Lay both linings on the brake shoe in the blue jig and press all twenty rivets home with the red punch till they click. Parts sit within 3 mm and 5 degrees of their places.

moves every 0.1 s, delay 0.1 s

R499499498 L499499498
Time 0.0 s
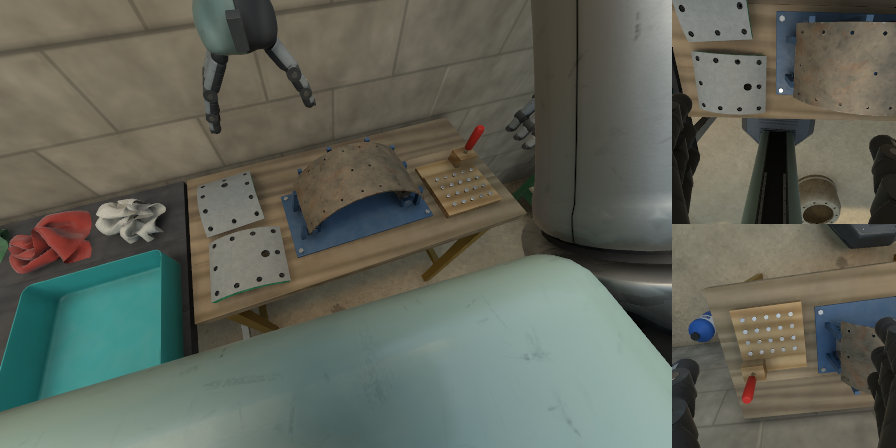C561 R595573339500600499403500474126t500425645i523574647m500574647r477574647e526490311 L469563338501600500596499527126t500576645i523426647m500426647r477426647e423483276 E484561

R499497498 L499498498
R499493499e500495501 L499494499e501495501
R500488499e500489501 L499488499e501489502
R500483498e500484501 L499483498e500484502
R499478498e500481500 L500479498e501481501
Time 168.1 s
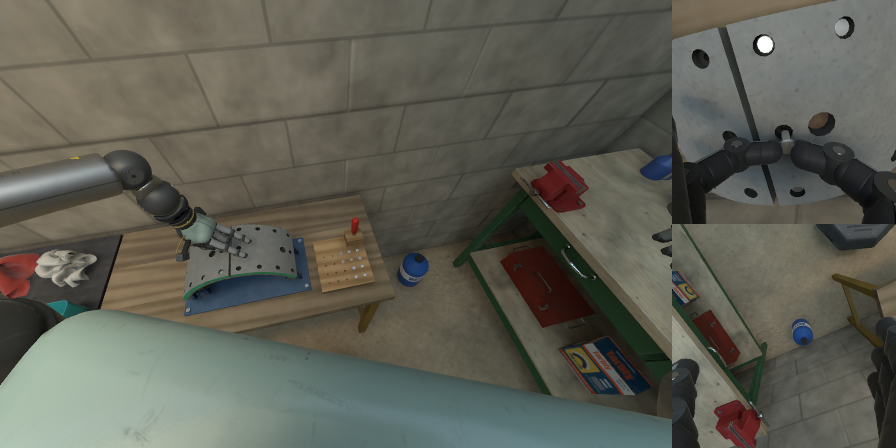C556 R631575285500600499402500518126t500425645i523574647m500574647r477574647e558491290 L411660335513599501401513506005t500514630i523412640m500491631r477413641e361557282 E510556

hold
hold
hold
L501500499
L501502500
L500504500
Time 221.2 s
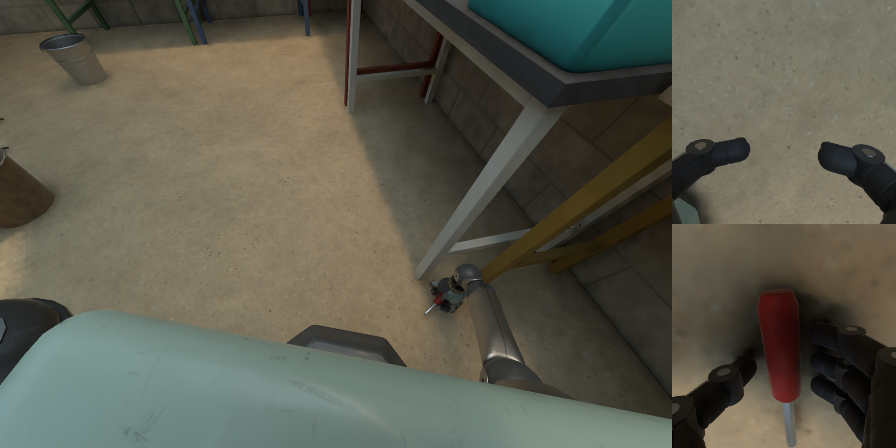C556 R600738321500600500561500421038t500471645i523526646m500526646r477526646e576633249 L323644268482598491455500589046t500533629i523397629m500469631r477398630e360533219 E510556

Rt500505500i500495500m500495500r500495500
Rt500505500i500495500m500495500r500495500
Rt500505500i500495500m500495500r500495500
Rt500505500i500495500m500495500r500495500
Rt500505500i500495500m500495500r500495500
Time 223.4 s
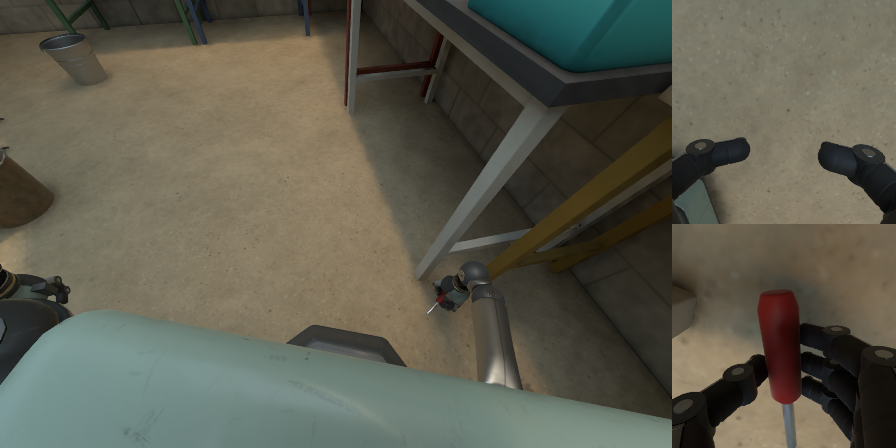C556 R594720316501600507564505423018t500481644i523518646m500517646r477517646e567637229 L346643288486599495468501595046t500533629i523397629m500469631r477398630e356537230 E510556

R468460488521491497500 L540497534500507497500
R466460488523490497500 L541497534501507497500e495507534
R467460489523490497500 L540497533501507497500
R467460490523490497500 L541497533501507498500
R468460491523490497500 L540497535501507498500
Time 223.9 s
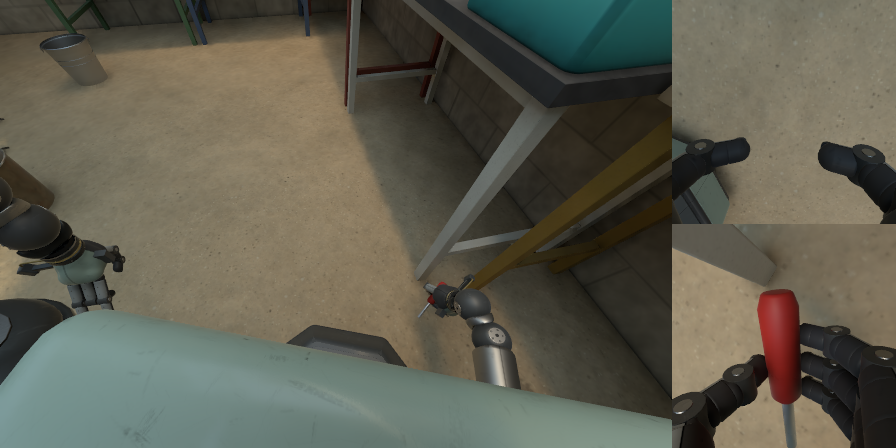C556 R577698311503589545577527442018t500481644i523518646m500517646r477517646e563632195 L369643307491600497481501598046t500533629i523397629m500469631r477398630e354543249 E510556

R470461492524490497500 L541497535500507497500
R471462494524490497500 L541497534500507497500
R473463495522491497500 L539497533501507498500
R481472496517493498500 L529497524501505498500
R487482498512495499500e502491486 L520498516501503499500
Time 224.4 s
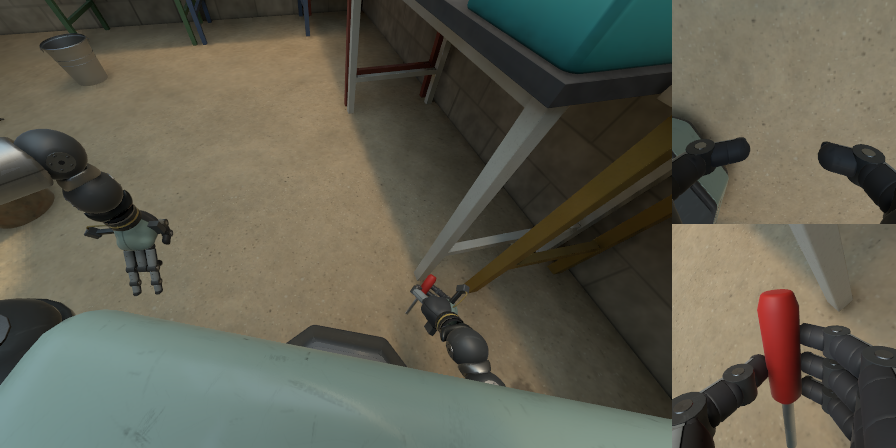C556 R562677309497564577587540470018t500481643i523518646m500517646r477517646e560621176 L390642325495600499493501600046t500533629i523397629m500469631r477398630e356552270 E510556

R490486499509496499500 L515498512500502499500
R491487499508497499500e501496495 L514498512500503499500e505503516
R491487499508497499500e500494493 L514498513501503499500e505499516
R488481498512495499500t500540473e500492491 L521497519501504499500e508499523
R482472498518492498500 L531497525500505498500
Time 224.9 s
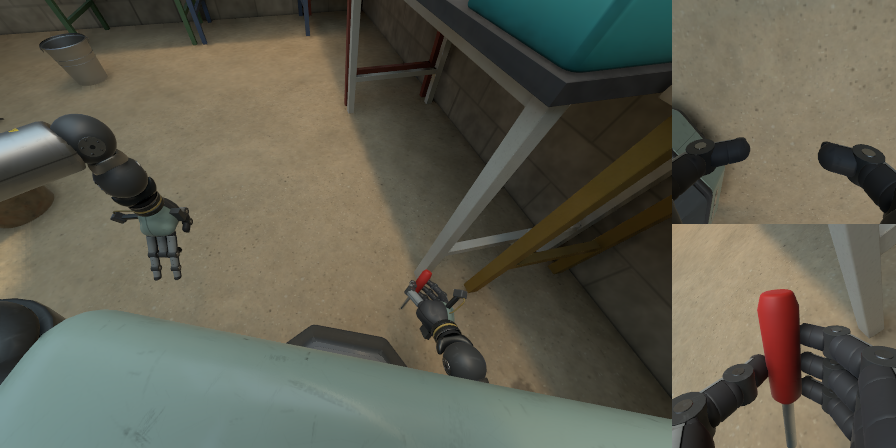C556 R556669309492549587589542484018t500481643i523518646m500517646r477517646e561618171 L399641333497600500498500600046t500533629i523397629m500469631r477398630e360553280 E510556

R477466498521491497500 L533497527500506498500
R475463498523490497500 L527497523501505499500
R475462499523490497500 L517498514501503499500
R476463499523491497500 L508499505e504498508
R479467499520492498500 L502499501e501497502
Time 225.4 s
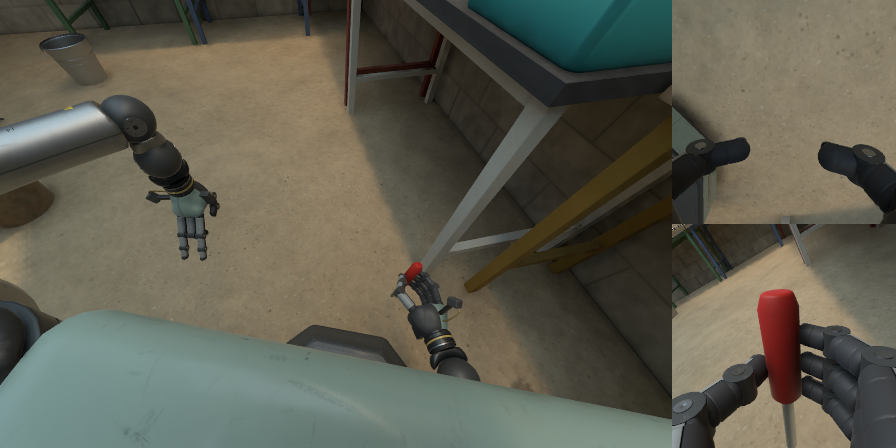C556 R543649308478514597592536515018t500481643i523518646m500517646r477517646e563614167 L412641344500600500507500600046t500533629i523397629m500469631r477398630e366554293 E510556

R484475499516493498500 Le500499500
R491485499510496499500
R496493500
R499498500501499500500
hold
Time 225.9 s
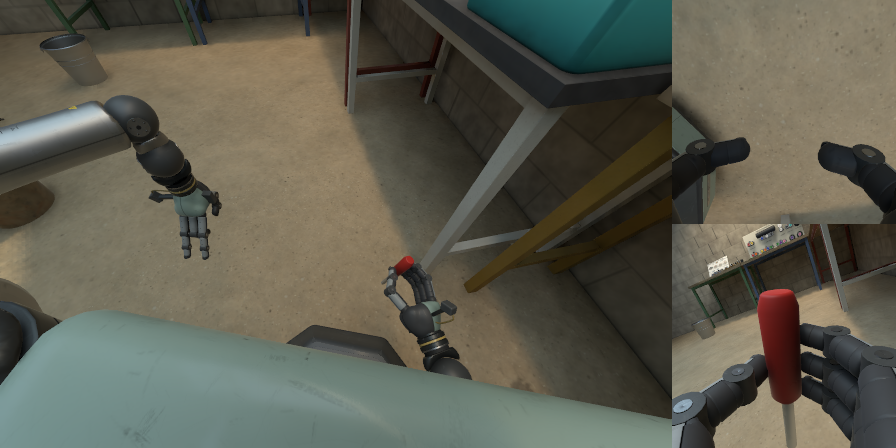C556 R537640308471495595591529530018t500481643i523518646m500517646r477517646e566615169 L412641344500600500506500600046t500533629i523397629m500469631r477398630e366554292 E510556

hold
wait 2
L499499500
L499499501
hold
hold
